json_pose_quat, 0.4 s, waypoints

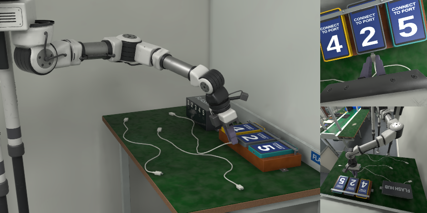R 869 -20 797, 35 8 -93, 23 -97 1, 12. Base. Camera 479 -1587 1403, 9 95 -29, 99 -10 -2
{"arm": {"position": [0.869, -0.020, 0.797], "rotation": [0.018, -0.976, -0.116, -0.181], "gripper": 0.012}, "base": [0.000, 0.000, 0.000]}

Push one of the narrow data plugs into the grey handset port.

{"arm": {"position": [0.878, -0.018, 0.797], "rotation": [0.023, -0.975, -0.115, -0.190], "gripper": 0.000}}
